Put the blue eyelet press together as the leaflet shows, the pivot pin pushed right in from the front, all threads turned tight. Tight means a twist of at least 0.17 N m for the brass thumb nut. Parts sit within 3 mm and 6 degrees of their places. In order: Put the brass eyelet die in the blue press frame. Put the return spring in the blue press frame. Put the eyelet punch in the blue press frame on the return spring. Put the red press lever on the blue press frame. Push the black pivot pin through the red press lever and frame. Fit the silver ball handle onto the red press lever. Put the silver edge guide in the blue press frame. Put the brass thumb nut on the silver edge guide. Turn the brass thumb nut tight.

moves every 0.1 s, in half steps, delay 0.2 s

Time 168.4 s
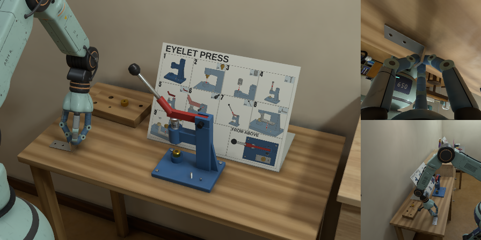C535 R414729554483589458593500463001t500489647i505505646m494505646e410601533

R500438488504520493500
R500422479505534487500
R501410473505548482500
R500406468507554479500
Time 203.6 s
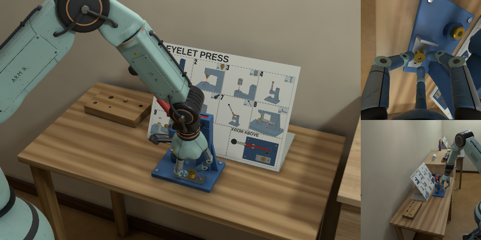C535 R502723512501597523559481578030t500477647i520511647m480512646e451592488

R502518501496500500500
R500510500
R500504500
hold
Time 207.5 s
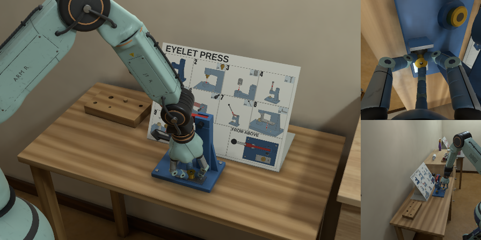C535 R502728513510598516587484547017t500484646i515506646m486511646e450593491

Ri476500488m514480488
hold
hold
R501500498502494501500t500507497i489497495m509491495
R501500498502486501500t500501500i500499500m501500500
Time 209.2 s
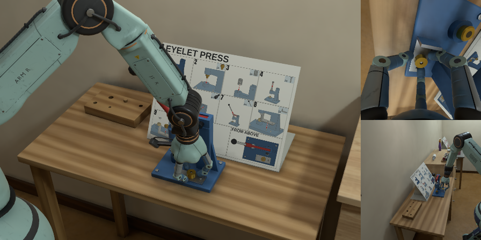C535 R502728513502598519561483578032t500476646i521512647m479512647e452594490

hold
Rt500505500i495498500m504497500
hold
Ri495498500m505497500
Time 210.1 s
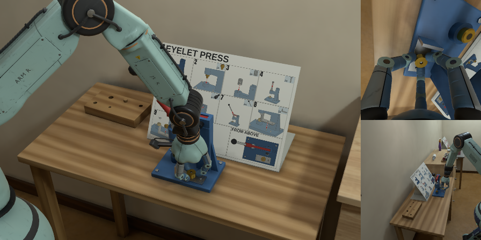C535 R502728513502598519559483579022t500481647i515509648m482510648e452594490

Rt500511495i487492492m516490492
R500500500500506500500
R500498500500510500500m515492493
R500498500500512500500i487493493
R500500500500514500500
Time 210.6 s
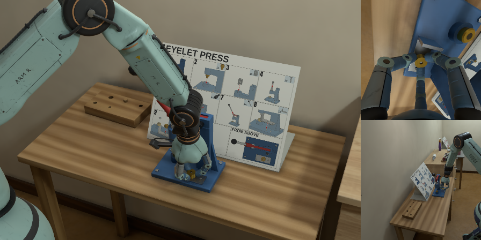C535 R502728513502598519561483577019t500482646i515508646m484509647e452594490

R500500500500514500500
R500498500500514500500
R500498500500514500500i486495493m513490493
R500500500500514500500
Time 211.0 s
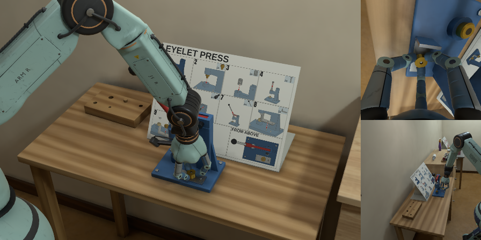C535 R502728513504598519569484571019t500482646i515507646m485510647e452594490

R500500500500514500500i485496493m512490493
R500498500500512500500t500511495i483496491m513488491
R500498500501512498500t500513494i481495490m515486490
R500500500501512498500t500514494i479495489m517485489
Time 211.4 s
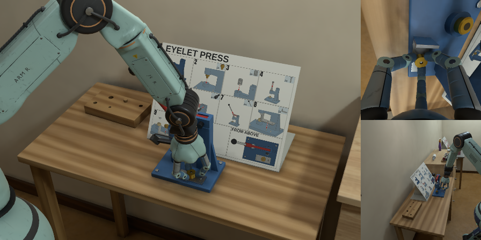C535 R502728513506598518576484563018t500482646i516506646m486510647e451593491

R500498500502510501500
R500498500502510501500m516484488
R500500500500510500500i479496489m516483488
R500498500500510500500
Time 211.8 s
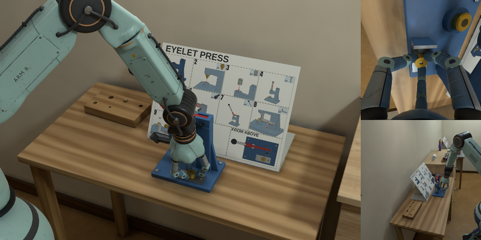C535 R502728513507598518580483557018t500483646i515506646m486511647e451593491

R500498500500508500500i478497489
R500500500500508500500
R500498500500508500500i477498489m515482488
R501498498500508500500
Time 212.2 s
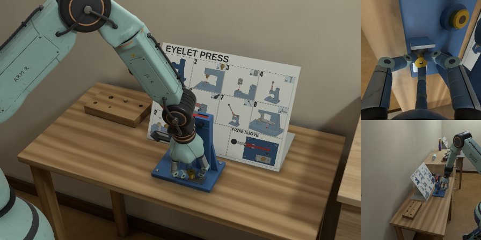C535 R502728513509598517584484552017t500483646i515505646m486511647e451593491

R501500498500508500500i477499489m514480488
hold
R501498498500504500500i476501489
R501498498500504500500
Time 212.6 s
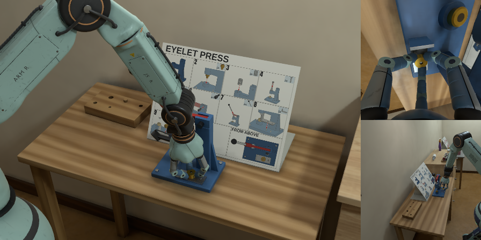C535 R502728513509598517586484548017t500484646i515505646m486511647e451593491

Rm514479488
hold
Ri476502489m513478488
hold
Rt501510496i482498492m513486491
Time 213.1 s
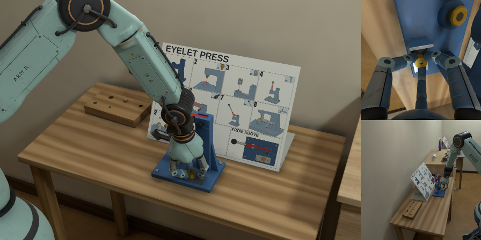C535 R502728513509598516587484547017t500484646i515505646m486511647e450593491

R501500498500494500500t500503499i494500498m504494498
R501500498500484500500t500499500i501500500m499501500
R501500498500482500500t500497500i503502500m497502500
R501500498502482501500t500495500i504503500m496502500
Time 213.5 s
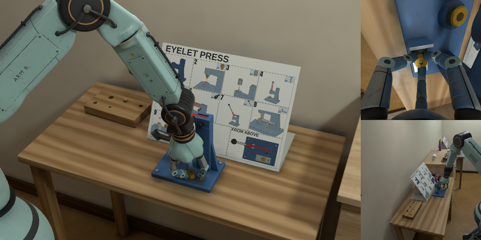C535 R502728513509598517585484551019t500483646i516505646m486511647e451593491

R503500499500482500500t500494500i504505500m494502500
R500500500500482500500i503505500m496500499
R499500502500480500500t500498500i501504500
R500500500500478500500
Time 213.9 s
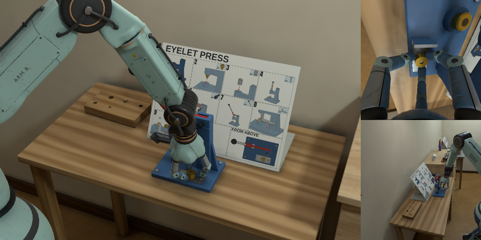C535 R502728512506598518577484562029t500477646i520509646m481513647e451593490

R501500498500476500500m499499500
R501500498500476500500
R502500501500482500500
R500500500500486500500
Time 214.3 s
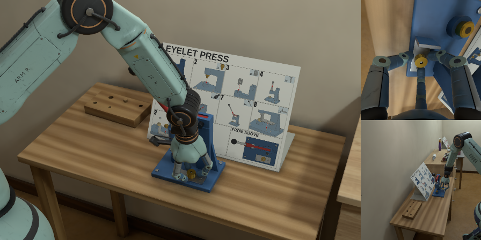C535 R502728512503598519565484574032t500476646i521512646m479512646e452594490

R500500500500492500500
hold
hold
Rt500505500i496498500m504498500
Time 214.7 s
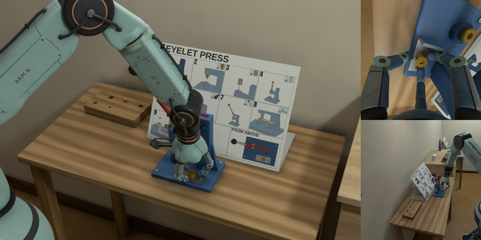C535 R502728512502598519559484579032t500476646i521512646m479512646e453594490

hold
hold
Rt500505500i496498500m504498500
Ri496498500m504498500
Rt500499500i496498500m504498500
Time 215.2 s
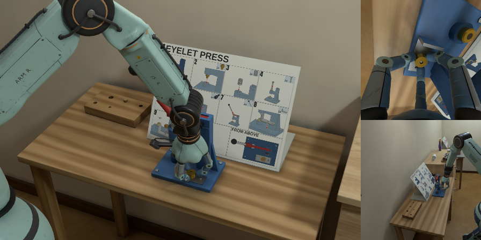C535 R502728512502598519559484579022t500481647i517510647m483510647e453594490

Rt500503498i496497498m504498498
Rt500509495i489493493m511494493
Rt500516493i482490489m517490489
Rt500515493i482490489m518490489
hold
R499498502500506500500i482489489m517491490
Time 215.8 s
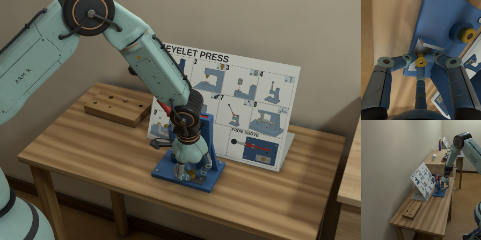C535 R502728512502598519559484579018t500483646i515509646m485508646e453594490

R499498502500512500500
R499500502502516501500
R499498502503516499500
R499498502500514500500
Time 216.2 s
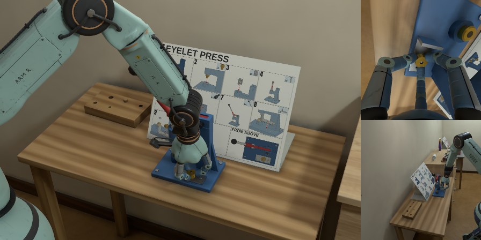C535 R502728512503598519564484575018t500483646i516508646m485509646e452594490

R499500502500514500500
R499498502500514500500i481491489m515488490
R499498502500514500500
R499500502500514500500
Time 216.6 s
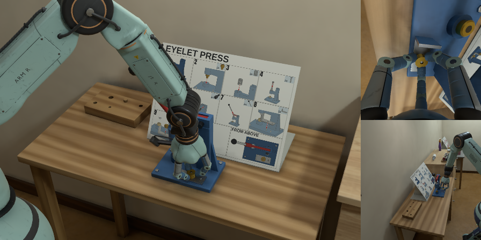C535 R502728512505598519572484568018t500483646i516507646m486510646e452594490

R499498502501512498500
R501498503501512498500i480493489m514487490
R501498503500512500500
R500498500500510500500i480495490m514486491
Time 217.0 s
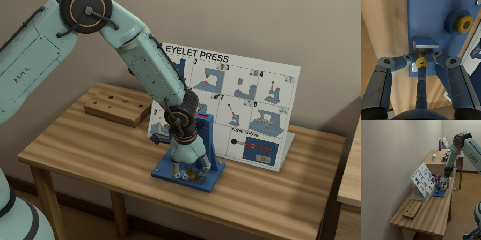C535 R502728513507598518577483561018t500483646i516506646m486510646e451593490

R500498500500510500500
R500498500500510500500i480496490m514485490
R500500500500510500500
R500500500503510499500i480497490m515484489
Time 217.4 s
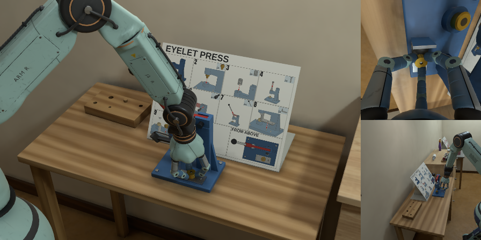C535 R502728513508598517582484555018t500484646i515506645m486511646e451593491

R500498500503508499500
R501498498500508500500i480498490m514483489
R503500499500508500500
R502500501500506500500i479499490m513482489
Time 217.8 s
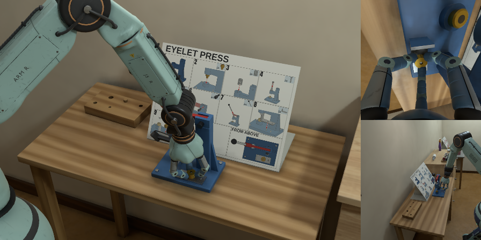C535 R502728513509598517585483550018t500484646i515506645m486511646e451593491

R501498498500506500500
hold
R501500498500504500500i479500490m513480489
hold
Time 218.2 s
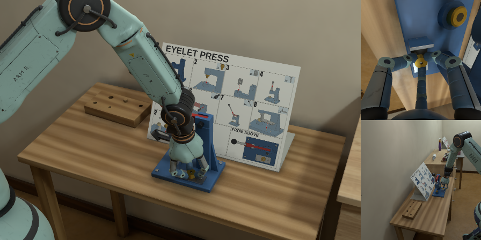C535 R502728513509598517586484548017t500484646i515506645m486511646e450593491

Ri478501490
hold
Ri478502490m512479488
R503498499500500500500t500510496i484498493m512487492
R503498499500494500500t500503499i494500498m503494498
R501500498500486500500t500499500i501501500m499501500
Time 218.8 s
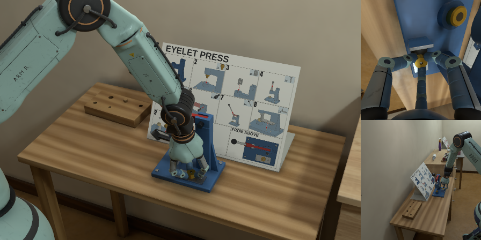C535 R502728513509598517586484547018t500484646i515506645m486511646e450593491

R501500498500482500500t500497500i502502500m497502500
R501500498500482500500t500496500i503503500m496502500
R503500499500482500500
R502500501500480500500m498501500
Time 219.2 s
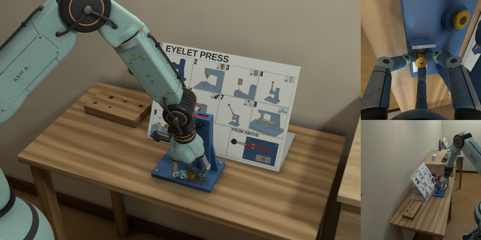C535 R502728513507598518580484558024t500480646i518507646m483512646e451593491

R500500500500480500500t500499500i501502500m499500500
R500500500500478500500t500498500i501502500m499499500
R500500500500476500500i501503500m498499500
R500500500500478500500
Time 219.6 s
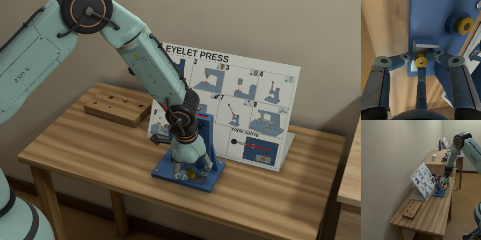C535 R502728513505598519570484569028t500478646i520509646m481513646e452594490

R500500500500482500500
R500500500500486500500t500499500
R500500500500492500500
Ri500501501
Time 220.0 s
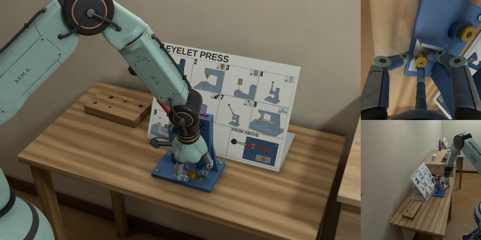C535 R502728513502598519560483578031t500477646i520511646m480512646e452594490

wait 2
Rt500504500i496497500m503498500
hold
Ri495497500
Rt500504500i495497500m504498500
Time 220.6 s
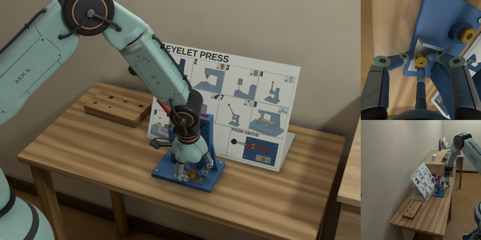C535 R502728513502598519559483579027t500479646i518510647m481511646e453594490

Rt500504500i495497500m504498500
Rt500504500i499500499m504498500
Rt500503498i494496496m505497497
Rt500510495i484491491m514492492
Rt500515491i478487486m520488487
R500500500t500512494i482490490m516491491
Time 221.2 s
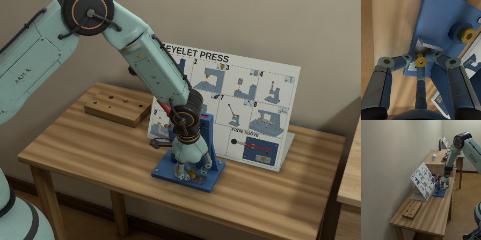C535 R502728513502598519559483579021t500482646i516509647m484510647e453594490

R500500500502502501500
R500500500502510501500
R498500499500514500500
R498500499500514500500
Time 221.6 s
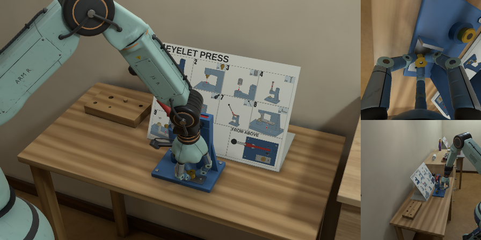C535 R502728513502598520560483578018t500483645i515508646m485509646e453594490

R500500500500514500500t500512495i481490489m516490491
R500500500500514500500t500514493i478489487m518489489
R499500502500514500500t500516492i476488485m520487487
R499500502500514500500t500517491i475488484m520486486
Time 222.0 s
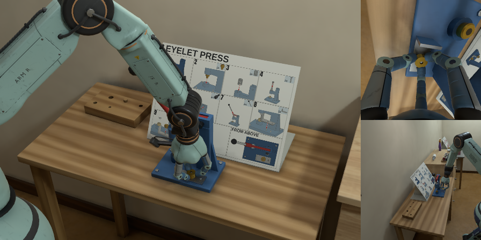C535 R502728513504598519568483571018t500483645i515507646m486510646e452594490

R500498500500514500500
R500498500500512500500i475490484
R500500500500512500500
R500498500501512498500
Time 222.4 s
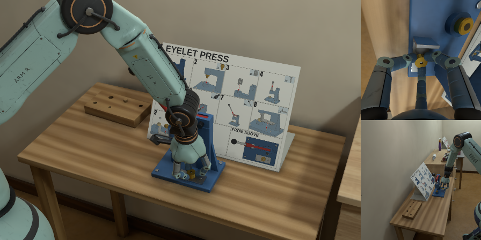C535 R502728513506598518575484564018t500483645i515506646m486511645e452593490

R500498500501512498500t500516492i475491485m519484486
R500498500500510500500
R500498500500510500500i474493485m519483486
R500498500500510500500
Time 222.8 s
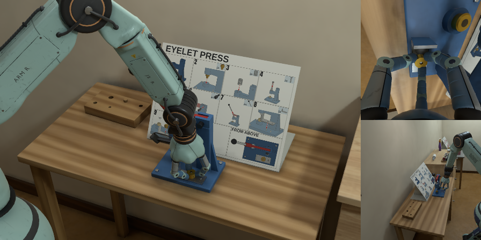C535 R502728513508598518580483557017t500483645i515505646m486511645e451593491

R501498498500508500500i474494485m518482486
R501498498500508500500
R501498498500508500500
R500498500500508500500i473495485m518481486
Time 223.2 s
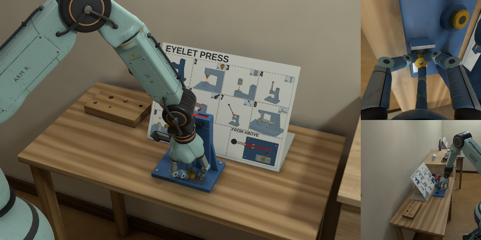C535 R502728513508598517583484553017t500484645i515505646m486511645e451593491

R500498500500508500500
Ri473497485m517480485
R501500498501504498500
R501500498501504498500m517479485
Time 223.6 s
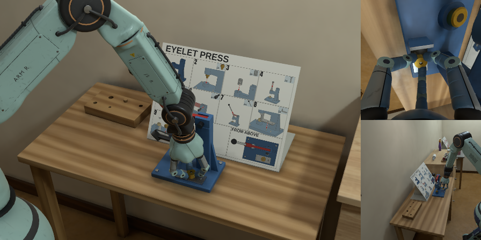C535 R502728513509598517586484548017t500484645i515505645m486511646e451593491

R501498498500504500500t501515492i472498485m517478485
hold
hold
R501498498502492501500t501512494i479496489m516486489
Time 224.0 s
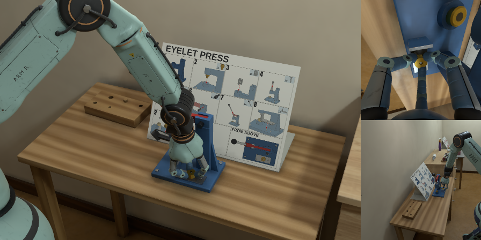C535 R502728513510598517587484547017t500484645i515505645m486511646e450593491

R501500498500484500500t500504498i492499497m505494497
R501500498500482500500t500499500i501500500m499500500
R501498498500482500500t500497500i503502500m497501500
R501500498500482500500t500496500i503502500m497502500
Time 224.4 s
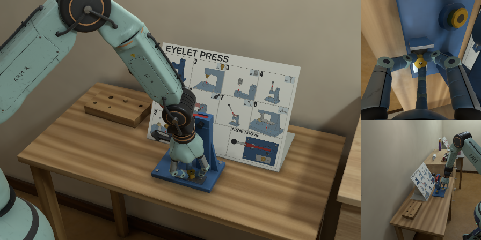C535 R502728513508598517583484553018t500483645i515505646m486512646e451593491

R501500498501482498500
R501498498503482499500m499501500
R499492497503480499500t500501500
R496472491503482499500
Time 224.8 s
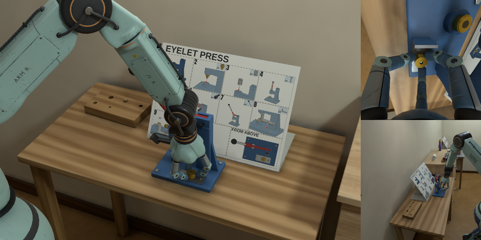C535 R502728513506598519575483564026t500479645i518507646m483514646e452593490

R490452481505484498500
R481440460505488498500t500499501i502503500m498499500
R473434441t500497501i502504500
R469432432502496501500t500497501m497499500
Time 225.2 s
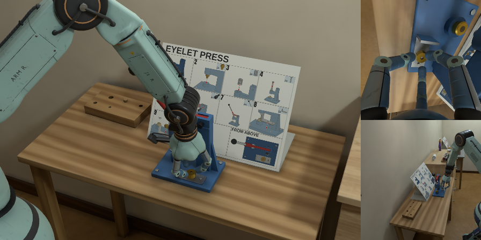C535 R501721510505597523566480573025t500480645i519507646m483514646e447586485

R468434434i501503501m498499501
R471440438499498502500t500498501
R474448444497498501500
R480462459
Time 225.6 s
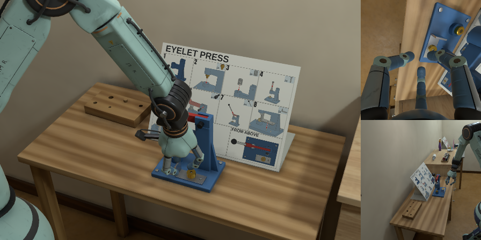C535 R494706496504597525564478574030t500477646i521511646m480512646e437575477

R488474473499498502500
R493486487
R498496495
hold
